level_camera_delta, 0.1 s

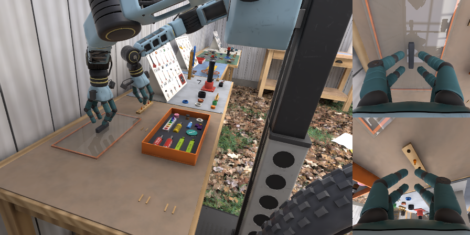R -116 361 957, 26 94 23, -68 1 74, 12, tips 19 -14 131, 19 14 131, -19 14 131, -19 -14 131. L -251 369 733, 0 100 0, 96 0 -29, 26, tips 18 21 131, 19 -21 131, -19 -21 131, -19 21 131. Base. Camera 422, 3 42 91, 100 -8 0

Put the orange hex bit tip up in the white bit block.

R494504505501499501499i500501500m500500500r500500500 L500500500t500500500i500500500m500499500r500500500 B500500500
